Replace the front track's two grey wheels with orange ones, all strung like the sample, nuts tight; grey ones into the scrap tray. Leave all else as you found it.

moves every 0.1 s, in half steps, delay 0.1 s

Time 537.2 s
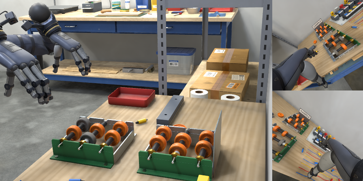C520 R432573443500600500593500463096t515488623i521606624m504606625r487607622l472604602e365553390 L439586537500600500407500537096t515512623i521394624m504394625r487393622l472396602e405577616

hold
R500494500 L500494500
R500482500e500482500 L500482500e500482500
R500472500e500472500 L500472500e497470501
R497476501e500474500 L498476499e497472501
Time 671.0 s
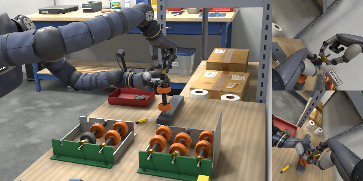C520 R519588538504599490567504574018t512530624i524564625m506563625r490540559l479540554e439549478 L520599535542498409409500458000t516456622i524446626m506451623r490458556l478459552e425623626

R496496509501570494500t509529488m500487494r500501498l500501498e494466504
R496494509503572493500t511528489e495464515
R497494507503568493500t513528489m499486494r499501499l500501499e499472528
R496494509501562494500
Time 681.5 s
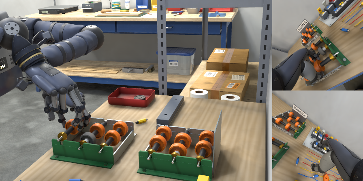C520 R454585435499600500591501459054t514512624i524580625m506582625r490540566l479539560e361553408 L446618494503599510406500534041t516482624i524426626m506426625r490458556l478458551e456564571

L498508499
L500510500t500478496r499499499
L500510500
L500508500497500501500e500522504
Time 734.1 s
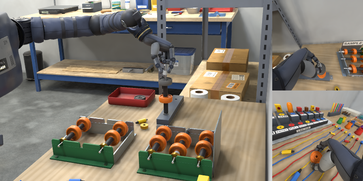C520 R427631384540591508520500402043t515514625i524571626m507574625r490540566l479539559e327562414 L521586535502589454400500496002t515465624i516440625m506457572r490460564l479461557e458560626

R499478502t501506499i500497499r500500499 L501444503m500500497r500500497l501499498
R505456504t501512499i499494499m500497499r500500497l500501498e491506505 L498454504m500500497r500500497l500500498
R520440524500492500500t501515499i499493499m500496499l501500497e495506502 L494472513500504500500
R540436548500484500500t501513499m500495498r500500497l501501497 L492496527500510500500i502509497m500500497r500499497l500500498
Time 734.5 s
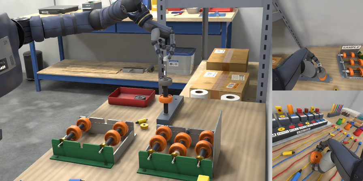C520 R427626385540591508520500402042t515515624i524571625m506572626r490540565l478539559e325562415 L521574535502589455400500495002t515464624i516439625m506456569r490460560l479460554e458554625

R558446571500478500500t501511499r500500497l501501498 L489540550500518500500
R572460586500474500500t500509499i500494499m500496499r500500497l500500498 L484582567500524500500m500500497l500499498e471544577
R575468592500472500500r500500497l500500498 L477606567500526500500i501509497m500500497r499499498e464550578
R575468592500470500500r500500497l500500498 L473608558500528500500
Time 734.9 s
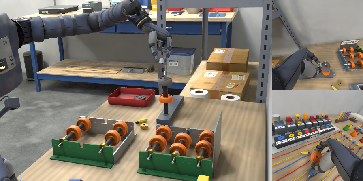C520 R439615399538591514535500406041t515516624i524570626m506572625r490540561l479540555e331562412 L518582545496589455400500508002t515464624i516439625m506456566r490459558l479460552e454559636

R574468591500470500500t501509499i499494499l500501498 L468612543499528502500
R574468589500470500500 L468616528499528502500m500499499r500498499l500499500
R574470589500472500500r500501499l500501498 L473614506500526500500
R574470589501472498500 L479606489500520500500e492540499
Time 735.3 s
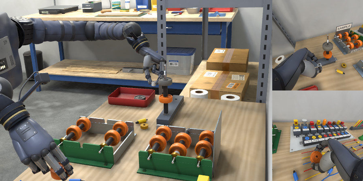C520 R455608420533592522556500417041t514516624i524570626m506573625r490540558l479541553e347559408 L511607555486589457404500529002t515464624i516439625m506456563r490458556l478459551e446571648

R574468589501470498500 L487590485500512500500e497532492
R574468589500470500500r499501499e592476505 L496572494e497528492
R574468591500472500500 L498548499
R575466594501472498500 L499528502
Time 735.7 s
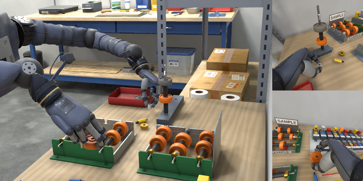C520 R472601441528592529573500432041t514516624i524570626m506573625r490541557l478541551e367556408 L508627553482589459408500539002t515464624i516439625m506455563r490457556l478459551e445579646

R575468592501472498500r500502499 L500514500
R574468589500472500500e593474532
R574468591500470500500t502511499i499493498m500495498l500501500 L500498500
R574466591501470498500t502512498m500494498
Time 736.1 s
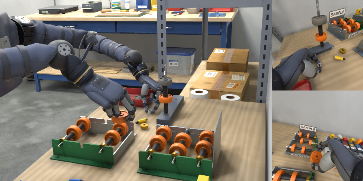C520 R488594462521592535586500449041t514516624i524570626m506573625r490543556l478541551e388551414 L508631553482589459408500539002t515464624i516439625m506455563r490457556l478459551e445581646

R574468591501472498500t502513498i499492498
R574468591500472500500e585482559
R575468592500472500500e582482567
R573468589501472498500e578490571
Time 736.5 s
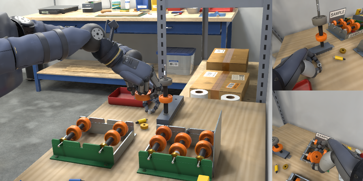C520 R504587483512592538595500470041t515515624i524570625m507572625r490543556l478542551e408547425 L508631553483589459408500539002t515464624i516439625m506455563r490457556l478459551e445581646

R558476571501478498500
R541482551501484498500
R521490527
Rt501511499i499494499m500496499
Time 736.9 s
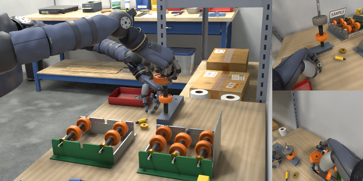C520 R517581499505591540599500488041t515515624i524570625m507572625r490543556l478542551e422546439 L508631553482589459408500539002t515464624i516439625m506455563r490457556l478459551e445581646

Rt501509499
hold
hold
hold
